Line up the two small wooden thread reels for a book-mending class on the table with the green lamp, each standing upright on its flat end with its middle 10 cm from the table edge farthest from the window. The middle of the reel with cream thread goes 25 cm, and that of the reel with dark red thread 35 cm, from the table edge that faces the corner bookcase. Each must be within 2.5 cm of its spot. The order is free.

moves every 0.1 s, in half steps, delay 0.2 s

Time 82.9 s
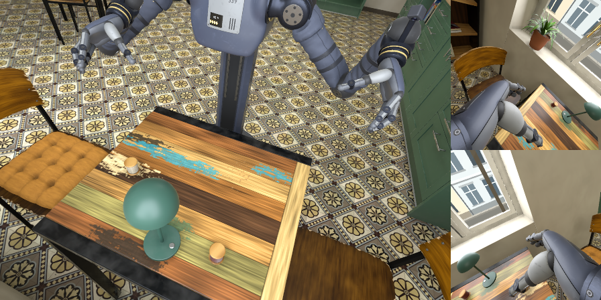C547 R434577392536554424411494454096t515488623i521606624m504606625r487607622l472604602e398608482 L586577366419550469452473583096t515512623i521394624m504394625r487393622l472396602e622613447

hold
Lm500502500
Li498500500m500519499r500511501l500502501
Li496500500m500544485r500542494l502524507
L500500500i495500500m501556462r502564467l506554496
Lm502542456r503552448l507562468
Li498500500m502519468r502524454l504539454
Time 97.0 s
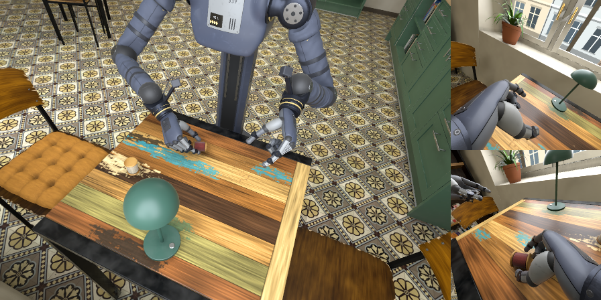C547 R490644388574567501502500400026t515518624i515574626m506544574r490540566l478539560e411619480 L533612356425557466459500591048t515496624i516410626m506456574r490460566l479461560e607626447

Rt500504500i500495500
Rt500504500i500495500
Rt500504500i500495500
Rt500504500i500494500
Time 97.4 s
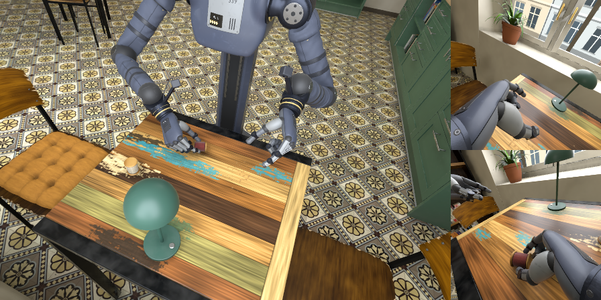C547 R490644388574567502503500400019t515522624i516568626m506544574r490540566l478539560e410619480 L533612356425557466459500591048t515496624i516410626m506456574r490460566l479461560e607626447

Rt500503500i500496499
Rt500507498i501492497m500500498r500500497l501500498
R500498500t500510498i501490497m500500497
R500488500r500500497l501501497
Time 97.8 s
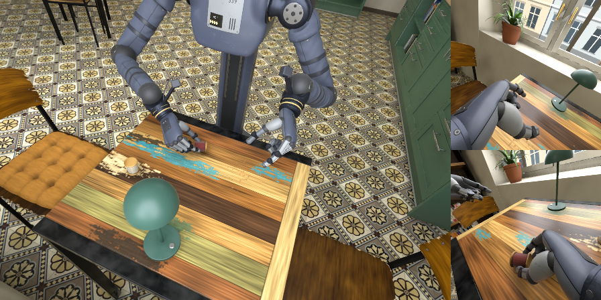C547 R490644388574567502503500400017t515523625i515566626m506544574r490540566l478539560e410619480 L533612356425557466459500591048t515496624i516410626m506456574r490460566l479461560e607626447

R500474500t501512498i501490498m500500497r500500497
R498464501t501511498m500500497r500500497l501500498
R498462501m500500497r500500497l500500498
R500466500
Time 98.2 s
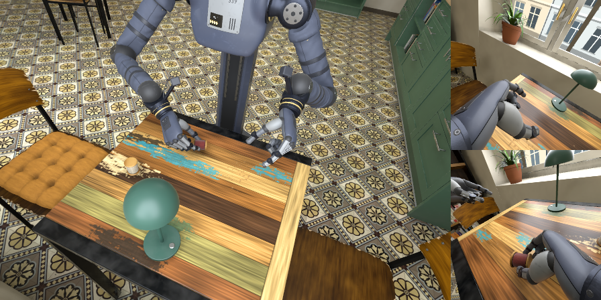C547 R490641389574567502503500400015t515524624i515565626m506544571r490540562l479540556e410618479 L533612356425557466459500591048t515496624i516410626m506456574r490460566l479461560e607626447

R500476500m500500497r500500497l500500498
R500486500
Rm500500497r500501497l500501498
hold
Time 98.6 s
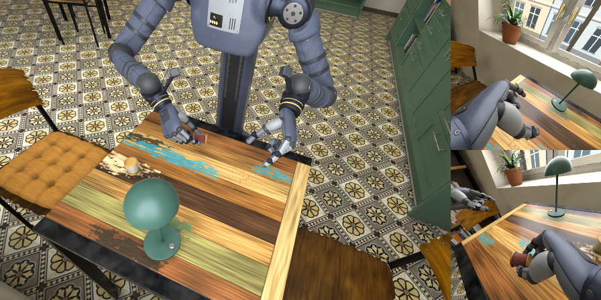C547 R490634389574567502503500400015t515524624i515565626m506544567r490540559l479540554e409617478 L533612356425557466459500591048t515496624i516410626m506456574r490460566l479461560e607626447

Rm500500497l500501498
R503500501499500503500
R506496504494496513500m500501498r500501499l500501499
R509490505491490525500
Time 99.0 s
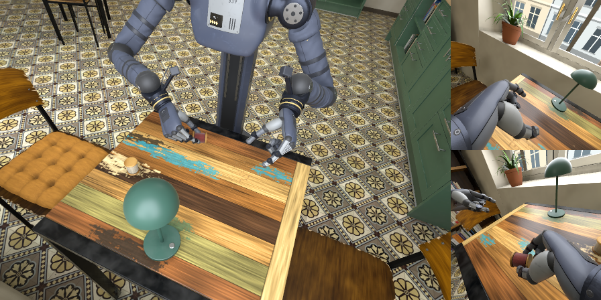C547 R490634388574567502503500400015t515524624i515565626m506544564r490541557l478541552e409617478 L533612356425557466459500591048t515496624i516410626m506456574r490460566l479461560e607626447

R511488506487486533500
R510490505485486534500r499501499
R510492505486486531500
R510492505486488531500
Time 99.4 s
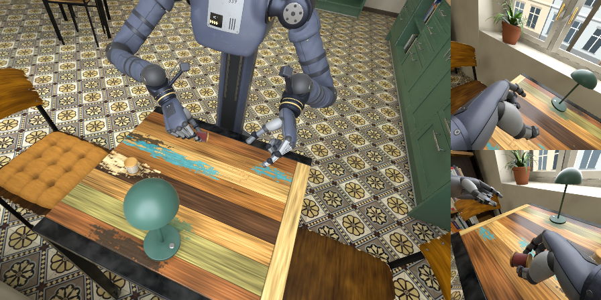C547 R492633390557582501513492401016t515524624i515565626m506545563r490542556l478542551e409614473 L533612356425557466459500591048t515496624i516410626m506456574r490460566l479461560e607626447

R511492506487488533500e501480470
R509494507487486533500
R509494507487486533500
R511496506486486531500
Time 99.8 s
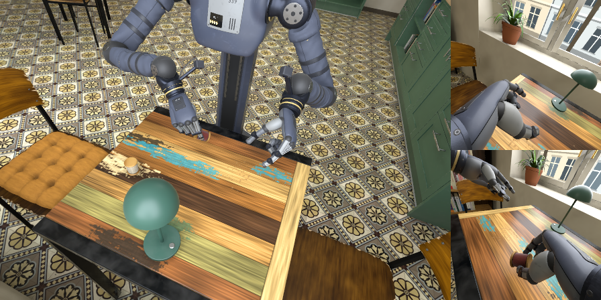C547 R493632391536593497525487404016t515524624i515565626m506545563r489542556l478542551e409610466 L533612356425557466459500591048t515496624i516410626m506456574r490460566l479461560e607626447

R511496506485486532500
R511498506485488534500
R511498506487488533500
R509498507486486531500
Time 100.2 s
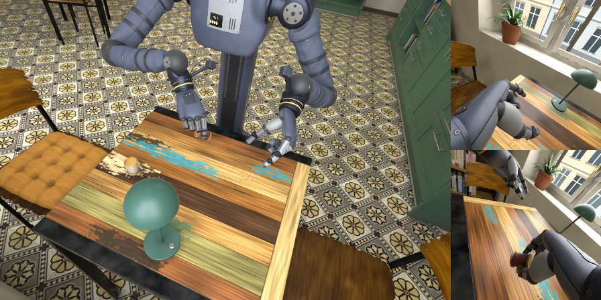C547 R494631392513598489537484409016t515524624i515565626m506545563r489542556l478542551e411607461 L533612356425557466459500591048t515496624i516410626m506456574r490460566l479461560e607626447

R509500507486486531500
R509500507487488533500
R512500508487488533500
R512500508486486531500
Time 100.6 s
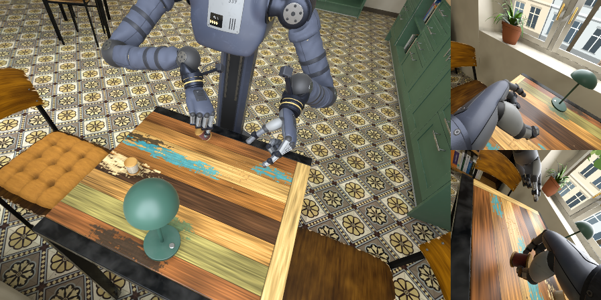C547 R495631393491597479550486414016t515524624i515565626m506545563r489542556l478542551e415604455 L533612356425557466459500591048t515496624i516410626m506456574r490460566l479461560e607626447

R512502508486486531500
R509504507485488534500
R510506509487488533500e520484473
R512506508486486531500
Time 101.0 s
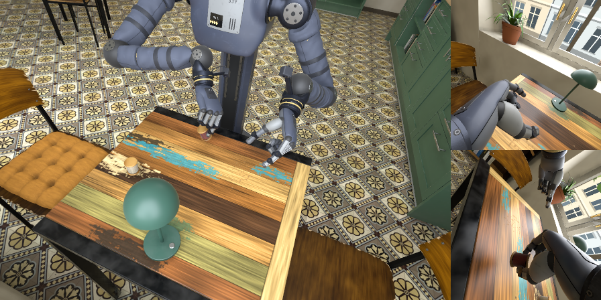C547 R497632394471590467561491421016t515524624i515565626m506545563r489542556l478542551e419602449 L533612356425557466459500591048t515496624i516410626m506456574r490460566l479461560e607626447

R512508508486486531500
R510508509488488530500
R511512511491492521500
R513514512
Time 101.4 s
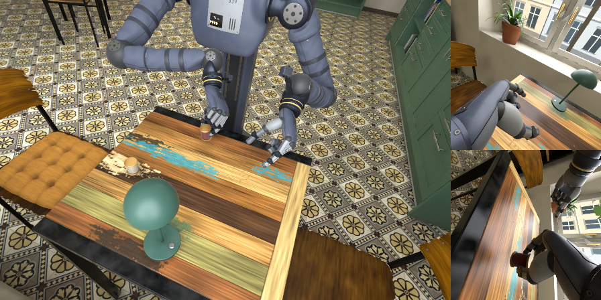C547 R499633395455577455569499428016t515524624i515565626m506545563r489542556l478542551e424599445 L533612356425557466459500591048t515496624i516410626m506456574r490460566l479461560e607626447

R510510509499498503500
R503502503
hold
hold
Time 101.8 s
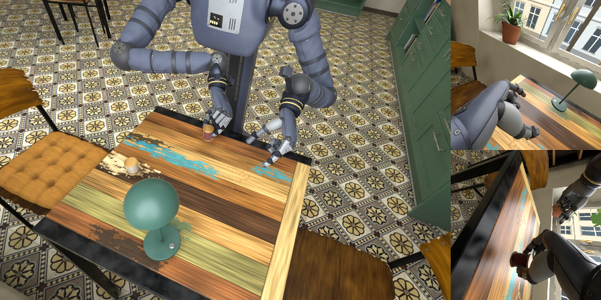C547 R500634397453574453571500429016t515524624i515565626m506545563r489542556l478542551e426600444 L533612356425557466459500591048t515496624i516410626m506456574r490460566l479461560e607626447

R500512500
R498524501
R499526503
R498522501
R500518500
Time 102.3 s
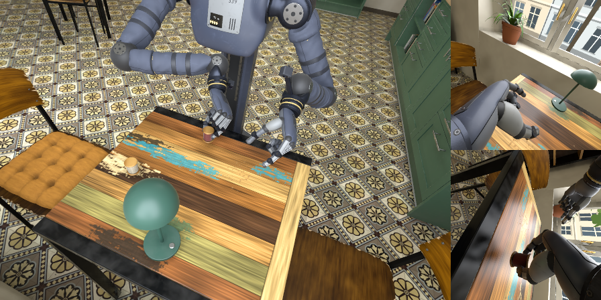C547 R500638397453574453571501429016t515524624i515565626m506545563r489542556l478542551e426602445 L533612356425557466459500591048t515496624i516410626m506456574r490460566l479461560e607626447

R500516500
R500510500
hold
hold
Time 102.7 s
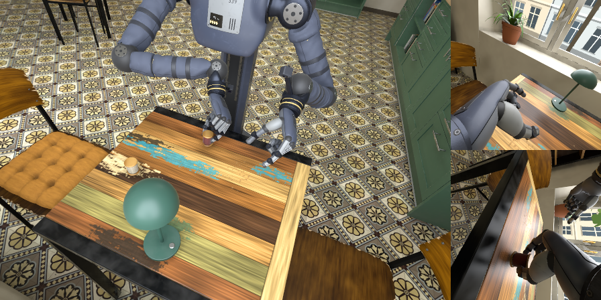C547 R500641397453574453571500429016t515524624i515565626m506545563r489542556l478542551e426603446 L533612356425557466459500591048t515496624i516410626m506456574r490460566l479461560e607626447

hold
Rt500505499i501494499
R500502500t500501500i500499500
R500502500499502498500t500498500i500501500
Rt500497500i500503500
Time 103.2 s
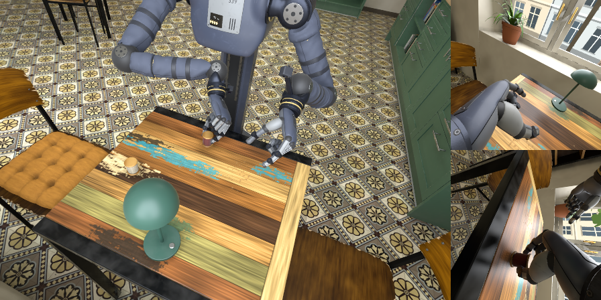C547 R500642397453574453571500429017t515524624i515566626m506545563r489542556l478542551e426603446 L533612356425557466459500591048t515496624i516410626m506456574r490460566l479461560e607626447

R500498500500500500500t500496500i500504500
Rt500493500i500510500m500499503r500499502l500499501
R501496502t500486500i500516499m500499507r501497503l501498505e500492494
R501490502t500483500i500519499m500498507r500498506l500499503
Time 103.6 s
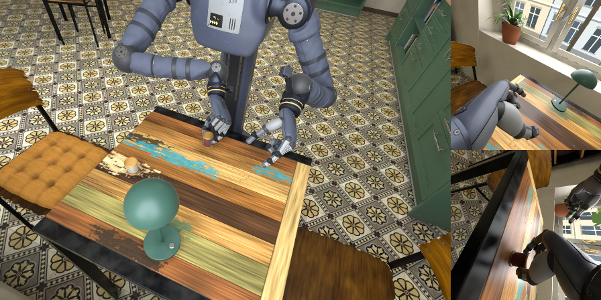C547 R500642397453575453570500429024t515519625i515571626m506545563r489542556l478542551e426603447 L533612356425557466459500591048t515496624i516410626m506456574r490460566l479461560e607626447

R501478502t500489500m500499507r500499504l501499506
R501462504m500500505r500500503l501499504 L498500501
R495440509500498500500r500500502 L484502502500502500500
R483422511499494503500m500501502r500500502 L467506502500504500500
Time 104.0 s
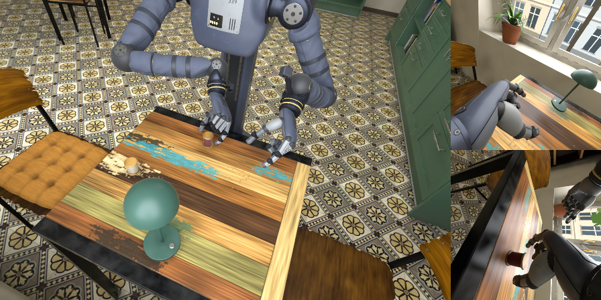C547 R500637397453575453571500429047t515504625i515589625m506543572r490540562l478540557e426601445 L533612356425557466459500591048t515496624i516410626m506456574r490460566l479461560e607626446

R459418512497492503500r500500502l500500501e454452499 L444512505500506500500
R437420510496490501500r500500502l500500501e430444512 L425514506500510500500
R420432510496488501500r500500502e414446534 L410516507500514500500
R409444510495488504500e403450553 L404518507500516500500
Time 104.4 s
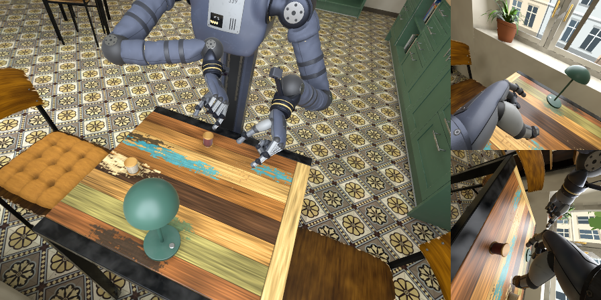C547 R493620399455573449575499433047t515504625i515590625m506544574r490540564l478539559e416592445 L522614357423557470463500593048t515496624i516410626m506456574r490460566l479461560e600629443

R403454510495488504500e398450574 L402518508500518500500
R401462511495486504500e399450593 L402518508500518500500
R399466510495486504500e404450611 L402518508500518500500
R397472510494486502500e416450625 L402518508501520502500
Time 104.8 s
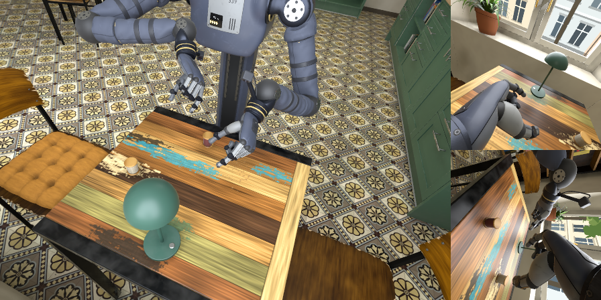C547 R472609401458570441581499441048t515504625i515590625m506544574r490540565l478539559e395581460 L501618359420557480475500597048t515496625i516410626m506456574r490460566l479461560e588632437

R395476511494486502500 L402518508501520502500
R396480513495486504500 L402518508500518500500
R396482513495486504500 L404520507500516500500e442498478
R393486512497488503500 L408522506500514500500e445496481
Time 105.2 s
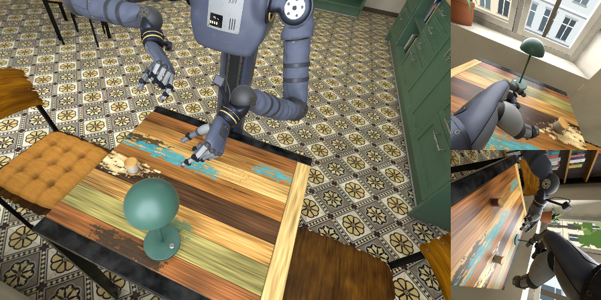C547 R450604404463566435587499450048t515504625i515590625m506544574r490540565l478539559e379570489 L479623361418557492490500599048t515496625i516410626m506456574r490460566l479461560e575633432

R393488512496488501500 L420522505500512500500e451496485
R399486512496488501500 L437522503500508500500e466494483
R409486510496492501500 L458520502500504500500e485492482
R426488508496494501500 L475516501e493494488
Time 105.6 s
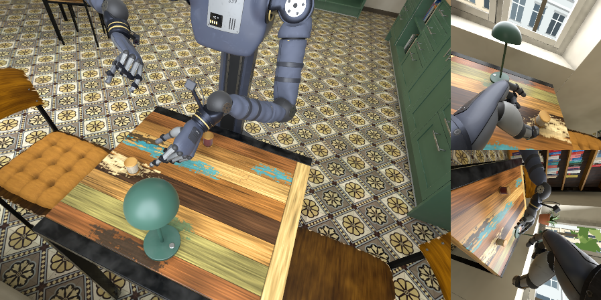C547 R427601406468564430591499459048t515504625i515590625m506544574r490540565l478539559e377562515 L461627363418557499499500600048t515496625i516410626m506456574r490460566l479461560e564632428

R446492506 L490510502e499498496
R465496503499496503500
R482498503 L500500500
hold
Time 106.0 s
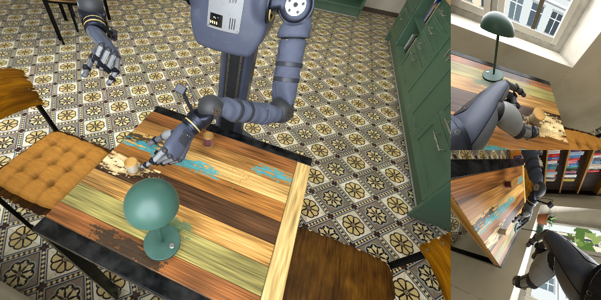C547 R415599408470562427592499462048t515504625i515590625m506544574r490540565l478539559e378559524 L458630363418557500499500600048t515496625i516410626m506456574r490460566l479461560e563631426

hold
R502500499
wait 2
L493508498t500496500i499504500
L482520498e497496493
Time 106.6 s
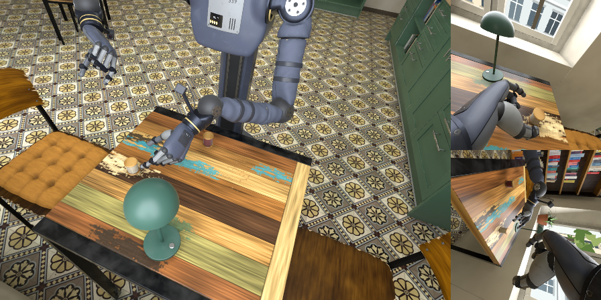C547 R414599408470562427593500462048t515504625i515590625m506544574r490540565l478539559e378559524 L458630363418557500499500600048t515496625i516410626m506456574r490460566l479461560e563631426

L470530499t500496500e496488480
L463538497499500503500t500496500i500504500e493486477
L463538497t500496500e482492488
L468534500i500504500
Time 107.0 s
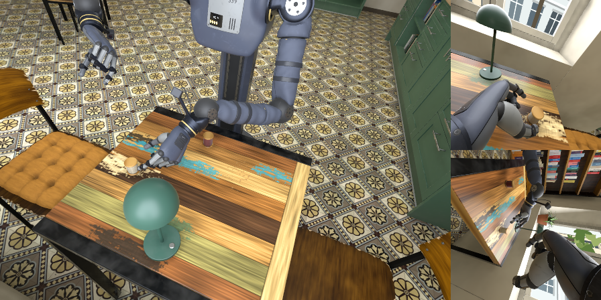C547 R414599408470562427593500462048t515504625i515590625m506544574r490540565l478539559e378559524 L453634363418557500499500600043t515493624i515414626m506456574r490460566l479461560e562629423

L475526501t500497500i500504500
L481518501t500497500i500504500
L491510499t500497500i500504500
Lt500497500i500505500
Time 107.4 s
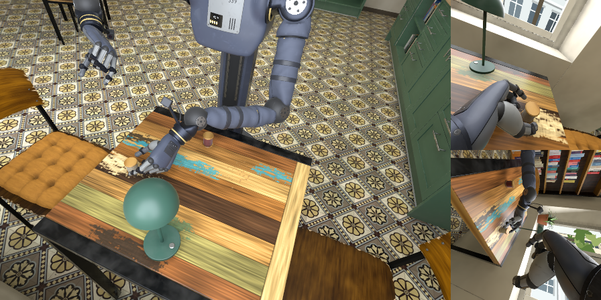C547 R414599408470562427593500462048t515504625i515590625m506544574r490540565l478539559e378559524 L446641363417556499499500600036t515489624i515419626m506456574r490460566l479461560e557629424

Lt500496500i500505500
Lt500496500i500506500
Lt500496500i500506500
Lt500496500i500506500
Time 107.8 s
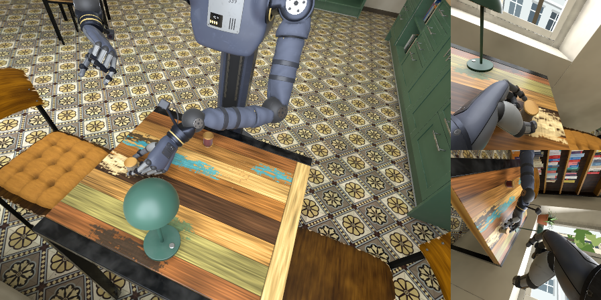C547 R414599408470562427593500462048t515504625i515590625m506544574r490540565l478539559e378559524 L445642363417556499499500600029t515485624i515424626m506456574r490460566l479461560e556629424

Lt500496500i500506500
Lt500495500i500507500
Lt500495500i500507500
Lt500495500i500507500
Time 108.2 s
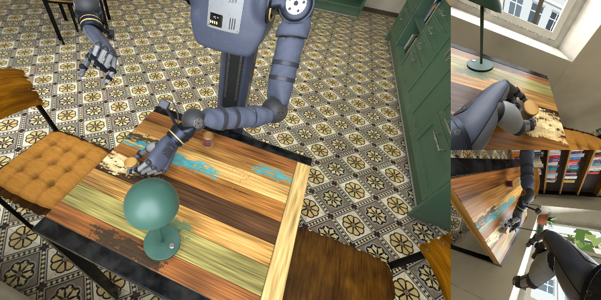C547 R414599408470562427593500462048t515504625i515590625m506544574r490540565l478539559e378559524 L445642363417556499499500600021t515480625i515431626m506456574r490460566l479461560e556629424

Lt500499499i500503499
L501496502t501495499i501507498m500500499r500500499l500500499
L503484501t501492498i502508497m500500497r500500497l500500497
L507470502i501507498
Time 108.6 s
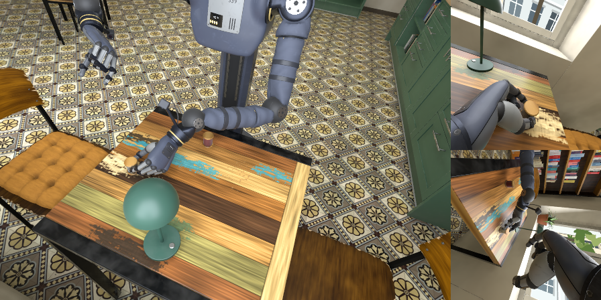C547 R414599408470562427593500462048t515504625i515590625m506544574r490540565l478539559e378559524 L446642363417556499499500600018t515478624i515435626m507456574r490460566l479461560e556629424

L514466503t501491498i501507498m500500497r500500497
L517472504t501492499m500500497r500500497l501499498
L512484504m500500497l501499498
Lm500500497r500500497l501499498
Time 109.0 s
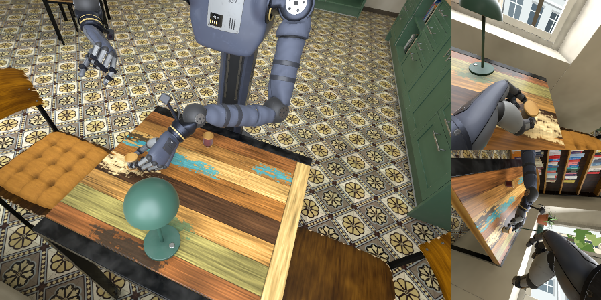C547 R414599408470562427593500462048t515504625i515590625m506544574r490540565l478539559e378559524 L447636363417556499499500600017t515478624i515436625m507456571r490460563l478461557e558629423

Lm500500497l500500498
hold
L503500501m500500497r500499498l500499498
L517498506
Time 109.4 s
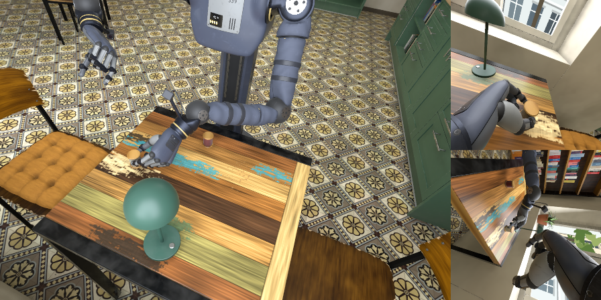C547 R414599408470562427593500462048t515504625i515590625m506544574r490540565l478539559e378559524 L449635364417556499499500600017t515478624i515436625m507456567r490460559l479460554e559629423

L537498511
L563496518500498500500r500499499
L583496525500496500500e581506520
L598494530500496500500
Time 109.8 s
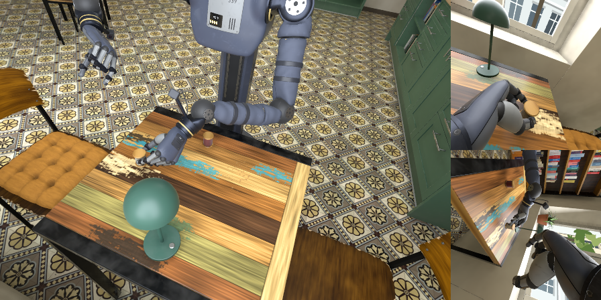C547 R414599408470562427593500462048t515504625i515590625m506544574r490540565l478539559e378559524 L456635366417556499499500600017t515478624i515436625m507456565r490459558l479459552e566630425

L603494533500496500500
L606496534500496500500
L606498534500494500500
L607498531500494500500
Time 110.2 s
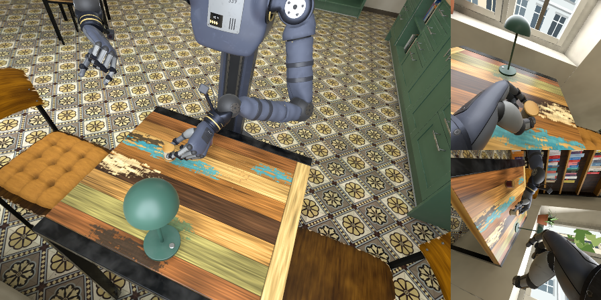C547 R414599408470562427593500462048t515504625i515590625m506544574r490540565l478539559e378559524 L478634373417556496495500600017t515478624i515436625m507456565r490458557l479459552e587630432

L607500531500494500500e606462546
L607502533500496500500
L606504534500496500500
L600508532500496500500
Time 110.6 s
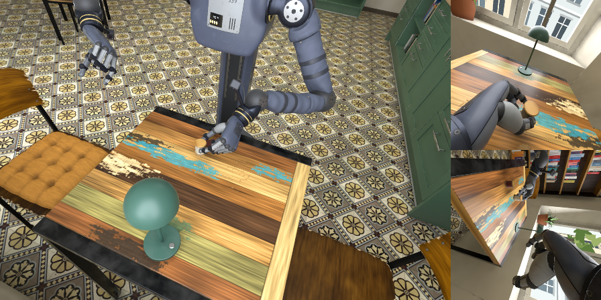C547 R414599408470562427593500462048t515504625i515590625m506544574r490540565l478539559e378559524 L501634380418556492491500600017t515478624i515436625m507456565r490458557l479459552e610622443

L591514529500496500500
L571526522
L549534515
L526532507
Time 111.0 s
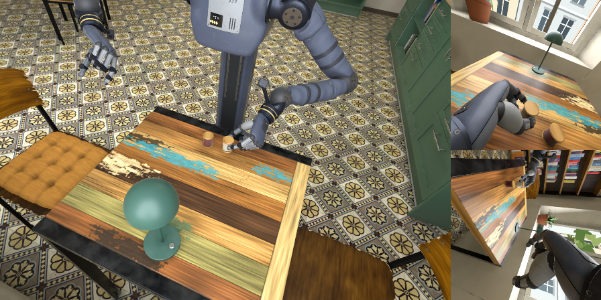C547 R414599408470562427593500462048t515504625i515590625m506544574r490540565l478539559e378559524 L520637386418556490488500599017t515478624i515436625m507456565r490458557l479459552e626611456

L509524501
L500514500
hold
hold
